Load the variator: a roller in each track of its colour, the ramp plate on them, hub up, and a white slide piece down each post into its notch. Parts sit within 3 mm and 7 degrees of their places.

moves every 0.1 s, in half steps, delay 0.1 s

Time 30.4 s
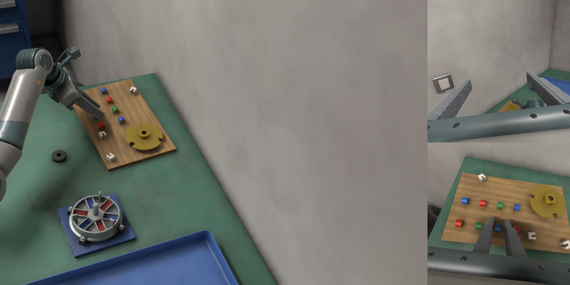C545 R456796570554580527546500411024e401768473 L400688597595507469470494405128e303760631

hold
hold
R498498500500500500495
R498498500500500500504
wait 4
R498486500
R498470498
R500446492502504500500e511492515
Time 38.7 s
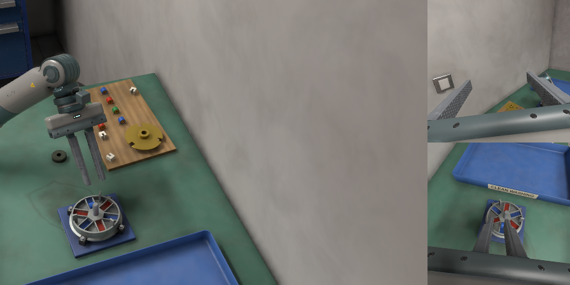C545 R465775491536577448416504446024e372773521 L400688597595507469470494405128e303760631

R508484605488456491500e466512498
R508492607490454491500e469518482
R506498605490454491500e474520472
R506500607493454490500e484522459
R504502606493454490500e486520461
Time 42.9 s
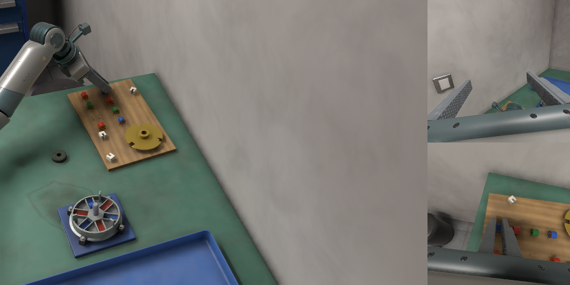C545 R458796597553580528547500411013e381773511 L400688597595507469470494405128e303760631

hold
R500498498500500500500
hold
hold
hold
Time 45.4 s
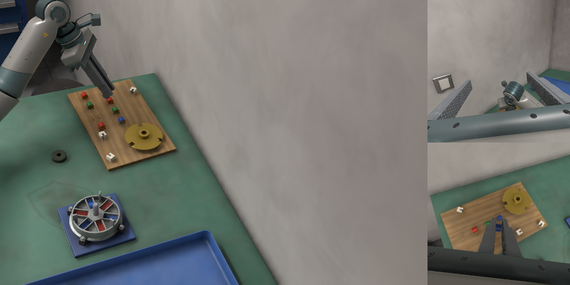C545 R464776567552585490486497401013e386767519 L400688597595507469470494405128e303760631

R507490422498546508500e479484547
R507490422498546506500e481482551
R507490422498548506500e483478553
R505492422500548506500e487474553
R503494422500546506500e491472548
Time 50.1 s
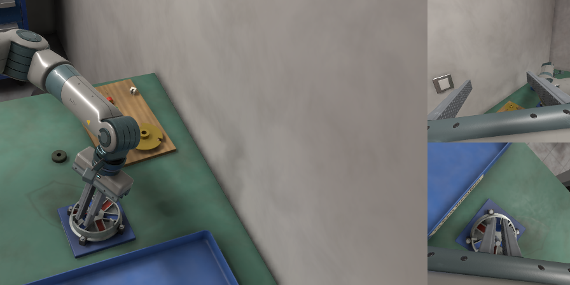C545 R460788469472595488419483556013e417723535 L400688597595507469470494405128e303760631

R502504496
R500504498500500498500
R498504498498500496500
R498504500494500492500
R496506502491500487500
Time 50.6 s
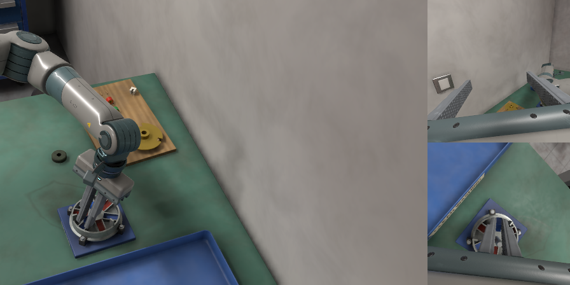C545 R460789468473595487419484556013e417724535 L400688597595507469470495405128e303760631

R496508502489500483500
R496506500489500485500
R496504500493500490500
hold
hold
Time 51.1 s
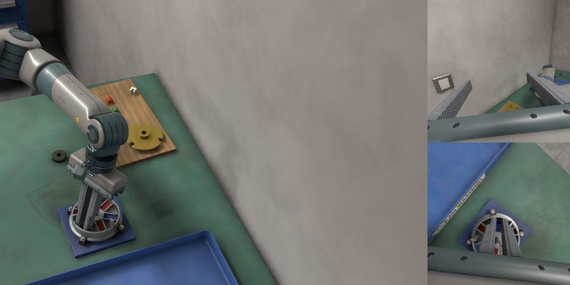C545 R460791469482596481418496557013e411727540 L400688597595507469470494405128e303760631

hold
R498498500500500500510
R498498500500500500503
R498496500
R496484500
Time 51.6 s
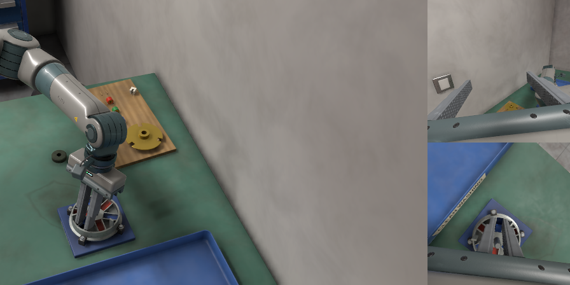C545 R460791469483596480418497557016e410728541 L400688597595507469470495405128e303760631

R498470500
R500448502500498500500
R500432506500494500500
R503432514498484502500
R505444522496476502500
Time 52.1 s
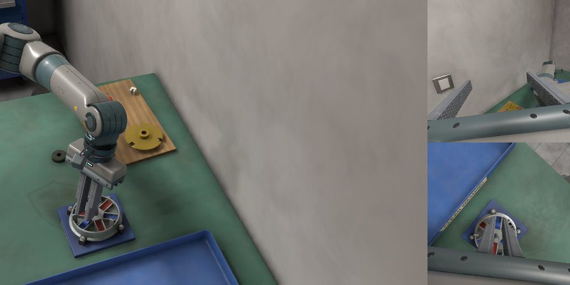C545 R460782469483597480416497555016e411724542 L400688597595507469470495405128e303760631

R505466518496480502500e485510509
Re485542489
Re488562471
Re488568463
Re491568457
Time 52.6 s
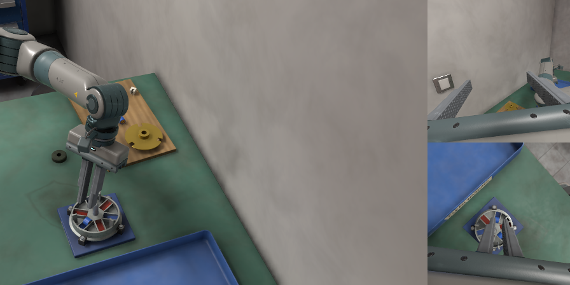C545 R461776472485596476411497546016e408728543 L400688597595507469470494405128e303760631

Re489568453
R498496506500494500508e488558459
R503486516498480502500e485536481
R508480529496466502500
R512478539494456502500
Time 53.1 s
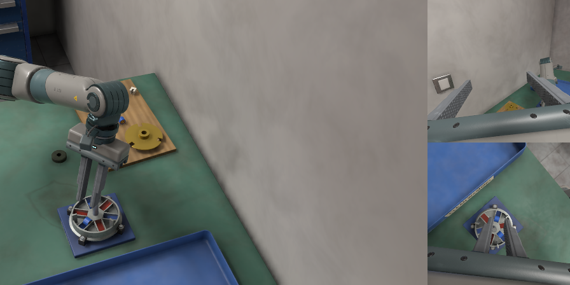C545 R462775474486596474408497540024e405741534 L400688597595507469470495405128e303760631

R513480543494454502500
R513480543494454500500
R513484543494454500500
R513486543492454500500
R513488545492452500500
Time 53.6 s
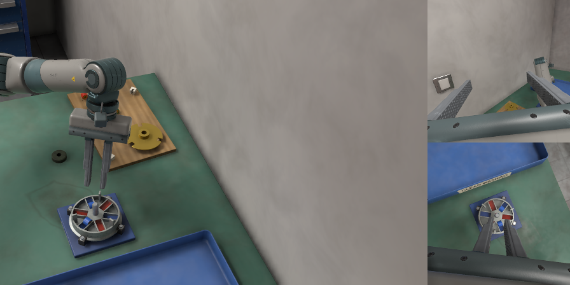C545 R465772483496594466400498506024e399743539 L400688597595507469470494405128e303760631

R513488545492452500500
R511490545494454498500
R511492545494454498500
R511492547494454498500
R511492549494454498500
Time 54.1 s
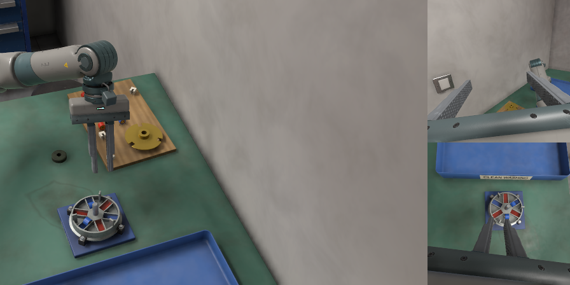C545 R468770493510592462405498470024e391746543 L400688597595507469470494405128e303760631

R511494547492454496500
R511494547494454496500
R509494547494454496500e466530492
R509494549496454494500e471536480
R509496549496454494500e476548465
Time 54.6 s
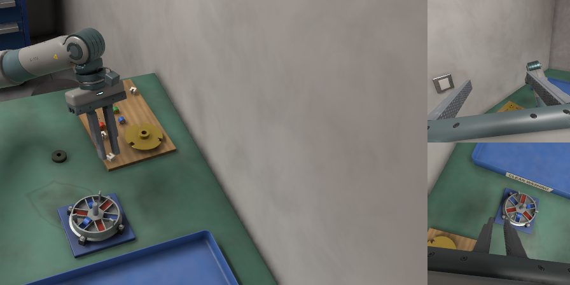C545 R471768504526589463421498439024e383750545 L400688597595507469470494405128e303760631

R509496549496454494500e480544465
R507496549496452494500e482540467
R505494548496452494500e486538461
R503496548496454494500e491538455
R503496548498454494500e497540446
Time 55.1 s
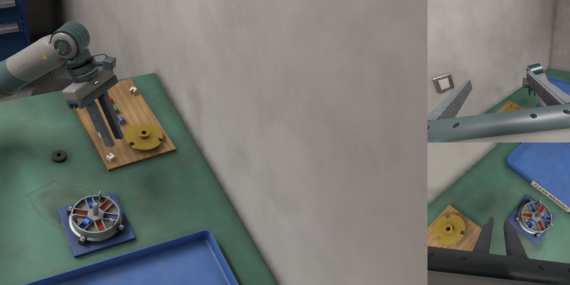C545 R473768516542587473448498415024e378760538 L400688597595507469470494405128e303760631

R503496548498454494500e499538444
R503496550498454494500e506536438
R501496550498452494500e503530448
R501496550500452492500e505528446
R501496550502454492500e512526435
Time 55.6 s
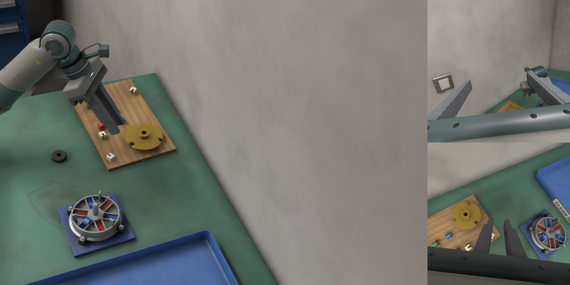C545 R474767527553584488481498402024e377768525 L400688597595507469470494405128e303760631

R499498548502454492500e523526417
R499498548502454494500e532522408
R497498548502452494500e538518404
R497500550502452494500e542512402
R497500550502452494500e544506402
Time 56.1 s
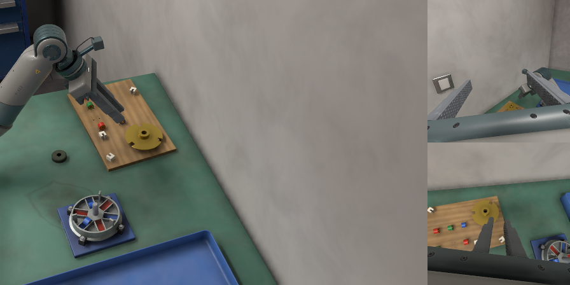C545 R474767539559580510520498402024e384774504 L400688597595507469470494405128e303760631

R497502550504454494500e546498401
R497502550504454494500e546492401
R495504548506454494500e546486403
R495506546506456494500e543484412
R495510544506460496500e539482424
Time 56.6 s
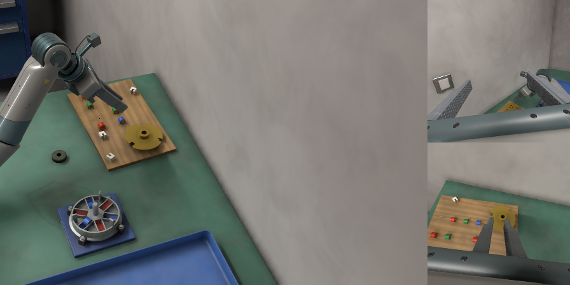C545 R473768549556578530549498413024e391773487 L400688597595507469470494405128e303760631

R496516542504466496500e532480436
R496522536504474498500e525482447
R497522524e518486459
R497520512502492500500e512492471
Re505496484
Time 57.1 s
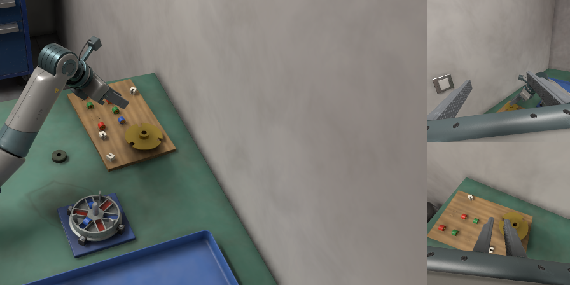C545 R473773557549576542566499425024e398770473 L400688597595507469470494405128e303760631

hold
hold
hold
Re519486481
Re539468456
R500496500e554450437
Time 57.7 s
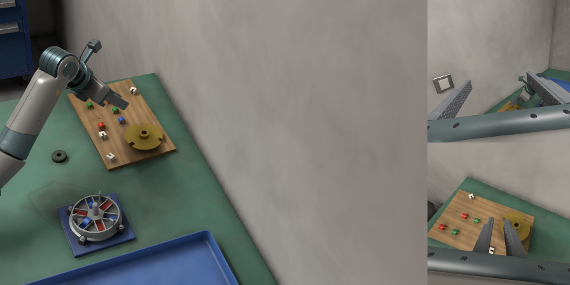C545 R473774558549576543567499426024e399769470 L400688597595507469470494405128e303760631

Re558442435
R498496500502500500500e558436437
Re557434443
Re555430449
Re553428455
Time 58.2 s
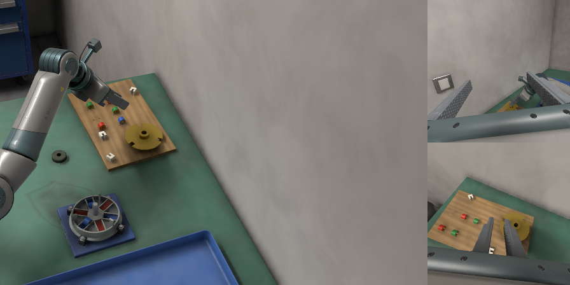C545 R473774558550575543566499425024e411756456 L400688597595507469470495405128e303760631

Re550426461
Re548426467
Re546426473
Re543426479
R498498498e539428484
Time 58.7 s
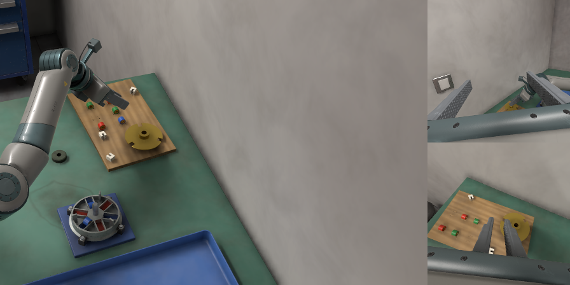C545 R473774558550575543566499425024e422740447 L400688597595507469470495405128e303760631

Re537430488
Re535430492
Re532432496
Re530432500
Re528436504
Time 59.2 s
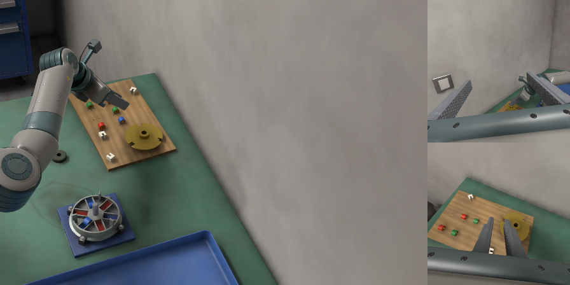C545 R473774558549575543566500425024e430725444 L400688597595507469470495405128e303760631

Re526438506
Re524440507
Re521442509
hold
hold
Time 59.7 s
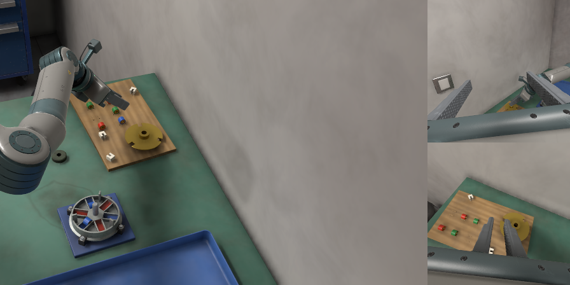C545 R473774558549575544567500425024e435711444 L400688597595507469470495405128e303760631

hold
hold
R498506506500502498500
R499514514502506496500
R501528522504514492500
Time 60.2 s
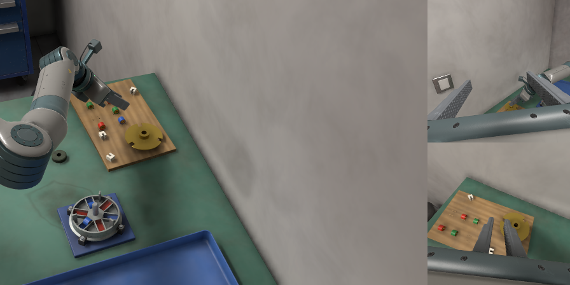C545 R473775558550575543566500425024e436710445 L400688597595507469470495405128e303760631

R504536530509520488500
R502546536511526487500
R500548536511528485500
R498544530511526485500
R495538520509520486500
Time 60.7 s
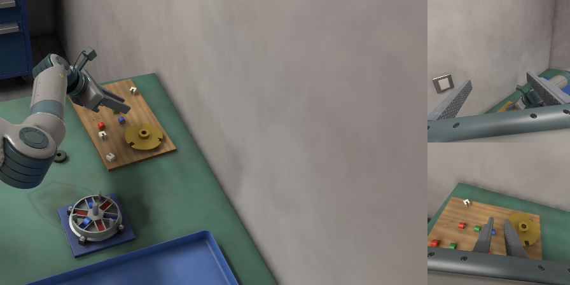C545 R474784565563568539553500415024e435720454 L400688597595507469470495405128e303760631

R495528510505512490500
R496520504
R498510500
hold
hold
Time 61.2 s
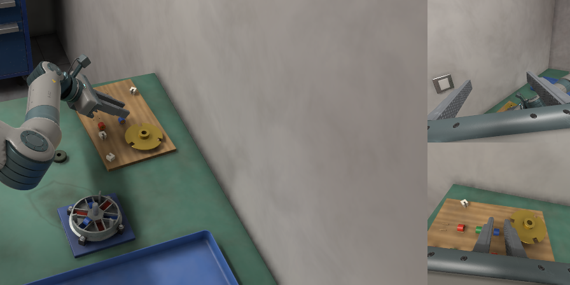C545 R474789567569563536546500411024e433728460 L400688597595507469470495405128e303760631

hold
R496504502
R496510502500498500500
R496520502
R498524500502498500500
R498522500
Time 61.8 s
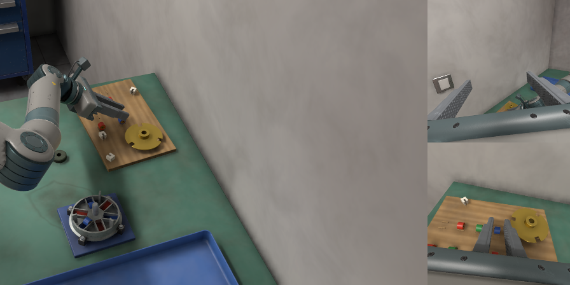C545 R474793567568563536547500412024e432730460 L400688597595507469470494405128e303760631

R498514500
hold
hold
hold
R498498500500500500485
hold
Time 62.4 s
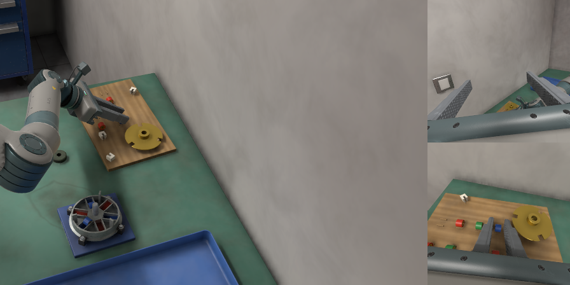C545 R474795567568563537547501412024e431731460 L400688597595507469470495405128e303760631

hold
hold
R498498500498500500495
R498498500498500500504
hold
hold
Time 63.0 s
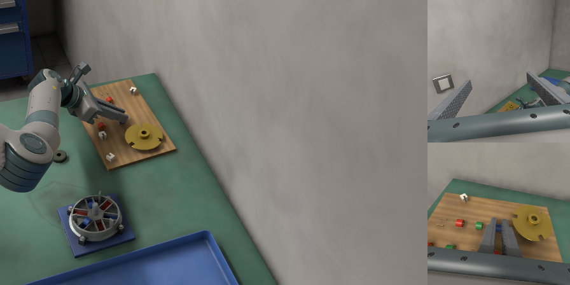C545 R474795567568564537547500412013e431731460 L400688597595507469470495405128e303760631

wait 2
R498486500
R498472498
R498446492
R501428480500504498500
R507416452498512498500
R511420420494518500500
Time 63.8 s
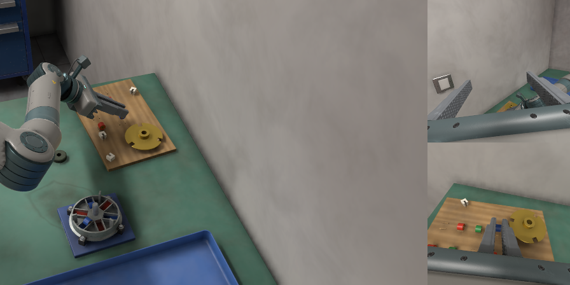C545 R474788566568563536547500412013e433727458 L400688597595507469470494405128e303760631

R514434393494524500500
R515448377492526500500e500456436
R514466365492528500500e494460432
R512472362492530500500
R508480360492530500500
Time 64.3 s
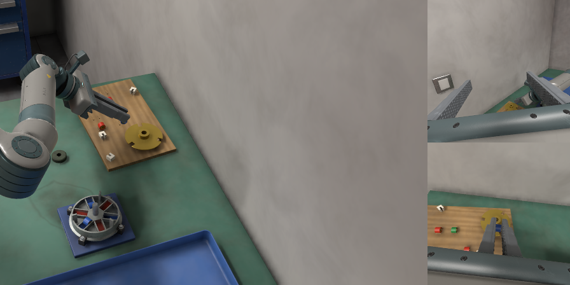C545 R477774543573564522532496405013e433718445 L400688597595507469470495405128e303760631

R504482360492528502500
R500486360489528509500
R498490360489528519500
R494494365488528527500
R490498369488526533500
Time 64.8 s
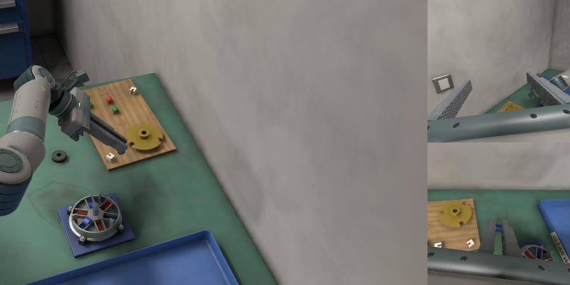C545 R479771512573569501511490401013e429709428 L400688597595507469470495405128e303760631

R488506373490524537500
R485518377492524540500
R484536391494522532500
R485550411495518524500
R489558443497510514500
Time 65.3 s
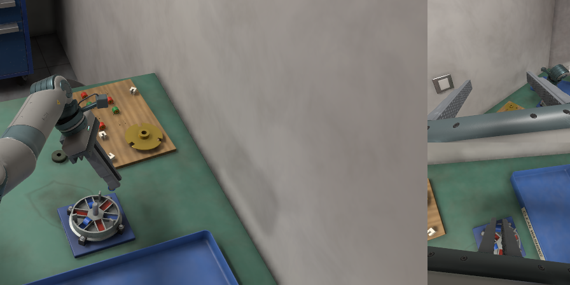C545 R476776482549586483495484401013e422698413 L400688597595507469470495405128e303760631

R494556472
R497544490
R496528498
hold
hold
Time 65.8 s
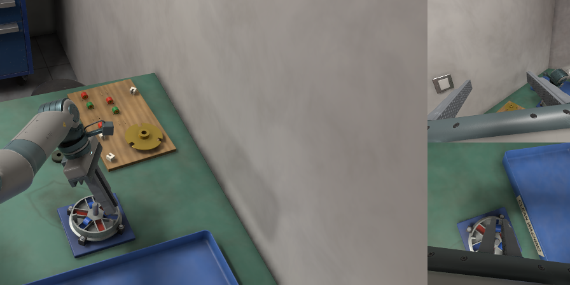C545 R476786477544588481493483402013e422699412 L400688597595507469470494405128e303760631

R498498502
hold
hold
hold
R496500502
R496504502
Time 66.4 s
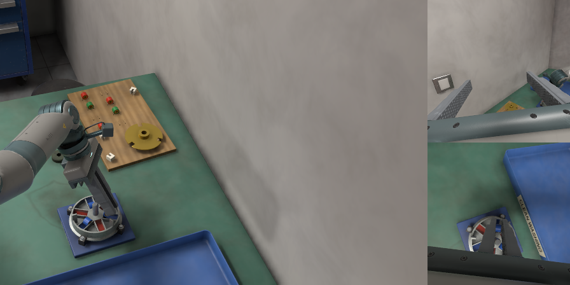C545 R476787477544588481493483402013e422700412 L400688597595507469470495405128e303760631

R496506502
R498504504
R498504504
R498502506
R498502502
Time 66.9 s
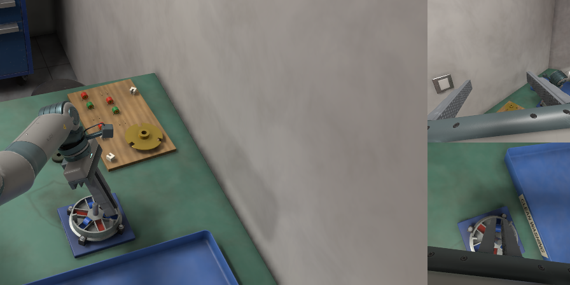C545 R476788477544588481493483402013e422701413 L400688597595507469470495405128e303760631

R498502502504500500500
R498506500510500499500
R498506498516500499500
R498506498518500499500
R496504498518500499500
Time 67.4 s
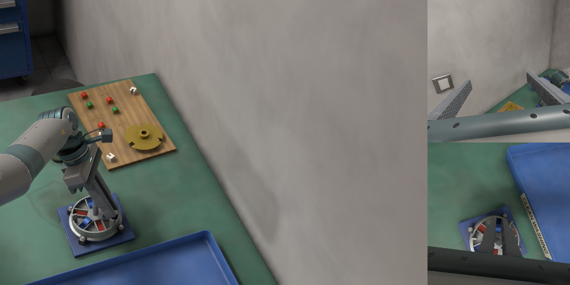C545 R476790477545589487492489401013e421700411 L400688597595507469470495405128e303760631

R496502498512500499500
R496500500506500498500
hold
hold
hold
R498500500500500500510
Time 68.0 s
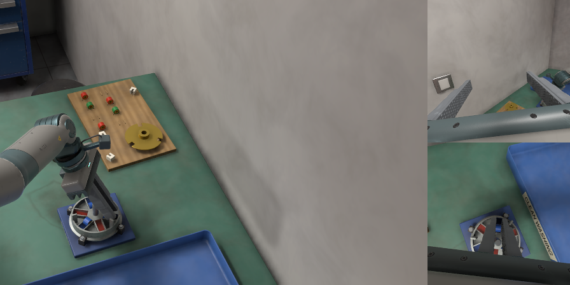C545 R476790477545589493492496400013e418697408 L400688597595507469470495405128e303760631

R498500500500500500503
R498492498
R498478498
R498456502
R498436508
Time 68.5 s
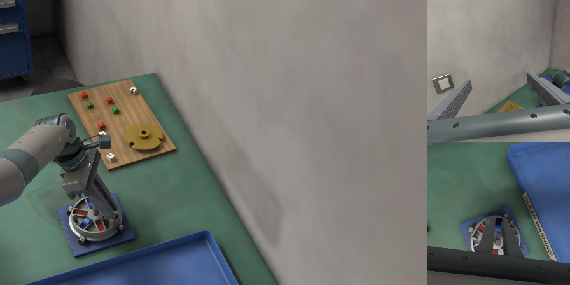C545 R476789477545589493492496400016e418696407 L400688597595507469470495405128e303760631

R498428528500496496508
R501430558501492490500
R501446592501488482500
R501460620502484474500e542542565
R498476634502480468500
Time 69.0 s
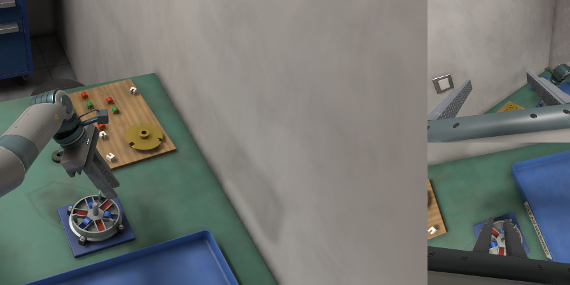C545 R476776486550586495496497400024e420696410 L400688597595507469470495405128e303760631

R498484640502478462500
R494492642502478462500
R491498644504478464500
R487502644506478472500
R483506643505478482500
